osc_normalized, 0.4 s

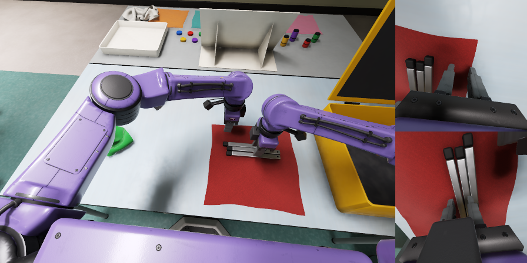R 425 -177 54, 0 0 -100, 100 0 0, 28. L 528 -75 36, 0 0 -100, 100 -1 0, 30. Base. Head 6 57. Camera 119 7 612, 54 5 -84, 10 -100 0

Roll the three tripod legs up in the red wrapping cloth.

[0.320, -0.274, -0.015, 0.000, 0.000, 0.000, 0.41, 0.000, 0.000, 0.000, 0.000, 0.000, 0.000, 0.37, 0.000, 0.000, 0.000, 0.000, 0.000]
